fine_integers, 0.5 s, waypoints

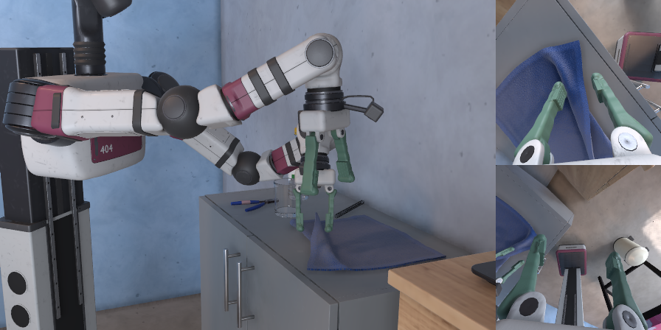R 595 -86 232, 9 -3 -100, -30 -95 0, 100. L 505 154 70, 11 -33 -94, -95 -32 0, 44. Camera 826 -977 457, -38 90 -21, 92 39 0
59537,-8573,23195,30852,-4700,1441,10000,50478,15445,7016,23645,-16897,4228,4449

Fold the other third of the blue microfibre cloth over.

59526,-8578,23197,30860,-4699,1435,10000,51614,10281,6102,22616,-17974,4211,4449
